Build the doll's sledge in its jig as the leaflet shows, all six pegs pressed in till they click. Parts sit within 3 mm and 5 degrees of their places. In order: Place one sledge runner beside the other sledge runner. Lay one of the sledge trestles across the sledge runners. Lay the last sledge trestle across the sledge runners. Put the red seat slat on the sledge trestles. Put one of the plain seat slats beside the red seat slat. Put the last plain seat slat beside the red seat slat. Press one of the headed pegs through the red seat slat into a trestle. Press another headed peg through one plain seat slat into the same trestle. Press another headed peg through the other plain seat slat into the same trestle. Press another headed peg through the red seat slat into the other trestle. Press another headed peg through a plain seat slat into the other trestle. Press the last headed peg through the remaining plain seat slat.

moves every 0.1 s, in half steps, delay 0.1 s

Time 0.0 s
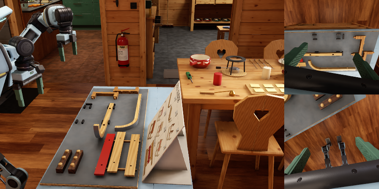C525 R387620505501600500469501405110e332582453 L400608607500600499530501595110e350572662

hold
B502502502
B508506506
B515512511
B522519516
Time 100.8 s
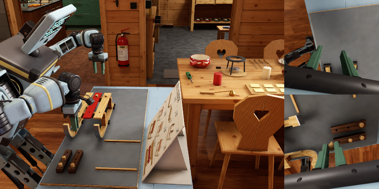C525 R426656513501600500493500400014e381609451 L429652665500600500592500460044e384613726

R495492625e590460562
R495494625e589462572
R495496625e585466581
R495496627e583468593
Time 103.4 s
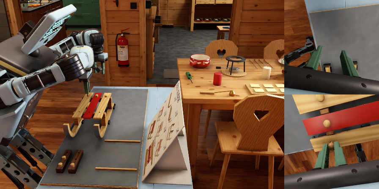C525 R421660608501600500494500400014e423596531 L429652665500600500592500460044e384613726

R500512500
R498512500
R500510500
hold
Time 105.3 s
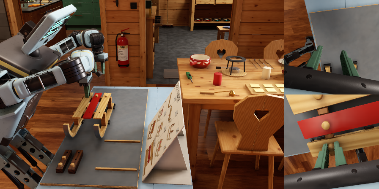C525 R421666608501600501494501400014e424599532 L429652665500600500592500460044e384613726

hold
hold
hold
R502498498
R500482498
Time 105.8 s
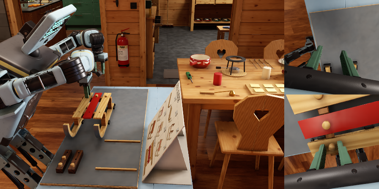C525 R421666608501600501494501400028e424599532 L429652665500600500592500460044e384613726

R497464492
R497450462
R496446428
R495464398e485478397
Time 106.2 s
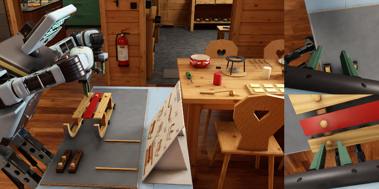C525 R420657602501600501494501400028e422594523 L429652665500600500592500460044e384613726

R493488380e480490383
R491502374e473502376
R491502374
R493502374
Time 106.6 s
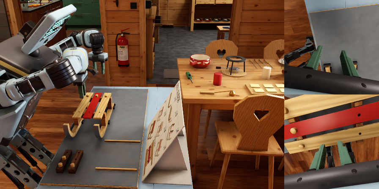C525 R419654577501600501494501400028e417594496 L429652665500600500592500460044e384613726

R493502374
R491502374e429520382
R491502374e418524387
R491502374e408532394
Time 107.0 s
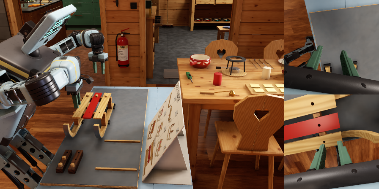C525 R418655550501600501494501400028e403599470 L429652665500600500592500460044e384613726

R493504374e401538404
R493502374e394540415
R493502372e391544429
R493508374e388550438
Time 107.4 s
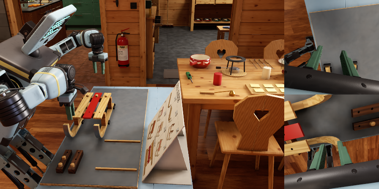C525 R416655523501600501494501400028e380608451 L429652665500600500592500460044e384613726

R493520378e393550453
R494538392e407546468
R494556410e422540479
R497568438
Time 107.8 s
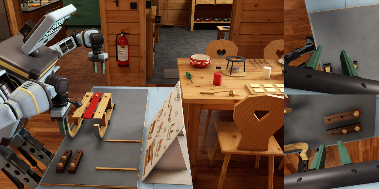C525 R415661498501600501494501400028e360618443 L429652665500600500592500460044e384613726

R499570464
R499562484
R499548494500500500500
R500526498
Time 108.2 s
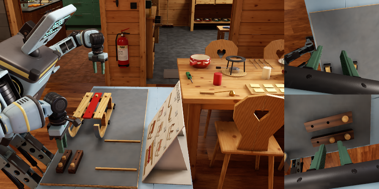C525 R415675491501600500494500400028e355622442 L429652665500600500592500460044e384613726

R500508500
R500500500
R500500500
R500502500
R500514500
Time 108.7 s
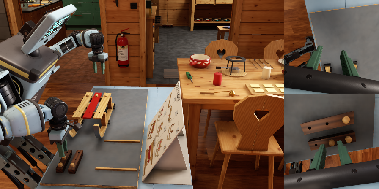C525 R415677491501600501494501400028e355622442 L429652665500600500592500460044e384613726

R500524500
R498526500
R498520500
R500512500
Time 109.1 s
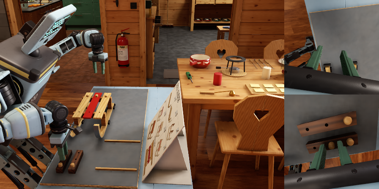C525 R414682491501600500494500400028e355623442 L429652665500600500592500460044e384613726

hold
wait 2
R500498500500500500472
hold
hold
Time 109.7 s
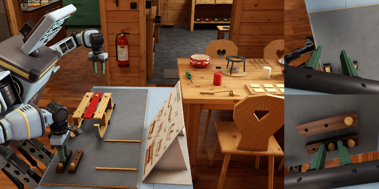C525 R414682491501600500494500400020e355623442 L429652665500600500592500460044e384613726

hold
hold
hold
R500490500
R500468500
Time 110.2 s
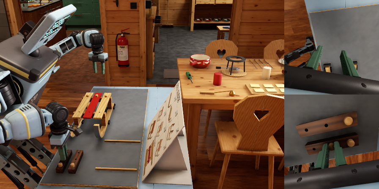C525 R414682491501600500494500400014e355623442 L429652665500600500592500460044e384613726

R503444510
R506424526
R513426553
R521446582e586458522
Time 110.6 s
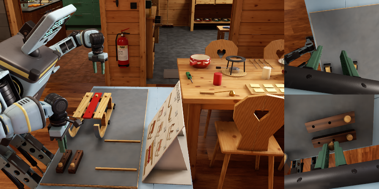C525 R416669495501600501493501400014e361619443 L429652665500600500592500460044e384613726

R525466602e605450535
R528472610
R526476612
R526478612
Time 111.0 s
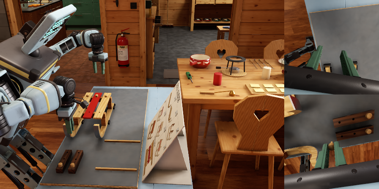C525 R421661517501600500494500400014e384609453 L429652665500600500592500460044e384613726

R528478610e597460574
R526478610e587458581
R525478606e578464583
R523480598
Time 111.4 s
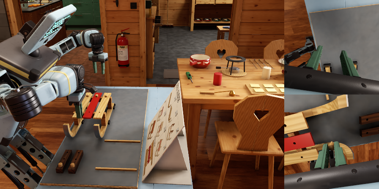C525 R426656541500600500494500400014e404601471 L429652665500600500592500460044e384613726

R522486584
R518494573
R513508553
R507526530500500498500
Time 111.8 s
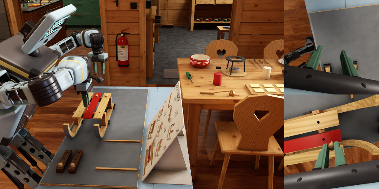C525 R430654559501600501494501400014e414599485 L429652665500600500592500460044e384613726

R503530510e507504509
R502516502e500498500
Re500500500
hold
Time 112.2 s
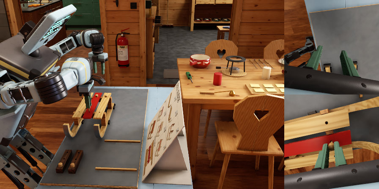C525 R431658562501600501494501400014e415600486 L429652665500600500592500460044e384613726

hold
R500502500
R498506500
R498508500
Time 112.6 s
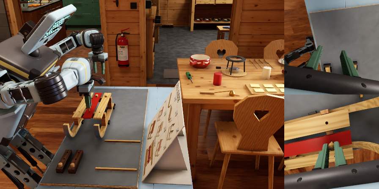C525 R431659562501600500494501400014e415600486 L429652665500600500592500460044e384613726

R500510500
R500512500
R500512500
R500512500
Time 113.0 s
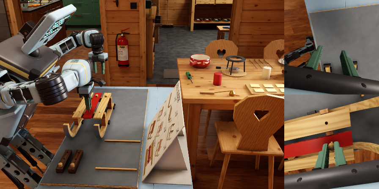C525 R431661562501600500494501400014e415601486 L429652665500600500592500460044e384613726

R500512500
R500512500
hold
hold
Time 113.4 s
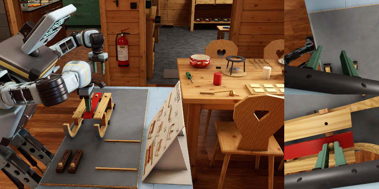C525 R431663562501600501494501400014e415602486 L429652665500600500592500460044e384613726

hold
R500510500
R500520500
R500524500
R500528500
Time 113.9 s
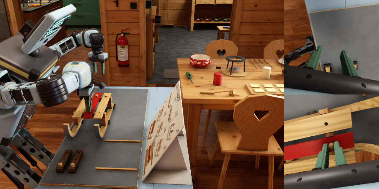C525 R431664562502600501494501400014e416603486 L429652665500600500592500460044e384613726

hold
R500516500
hold
hold
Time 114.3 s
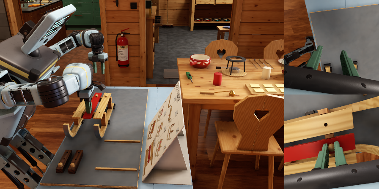C525 R431666562502600500494500400014e416604486 L429652665500600500592500460044e384613726

R502500500
hold
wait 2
R500500500500500500514
hold
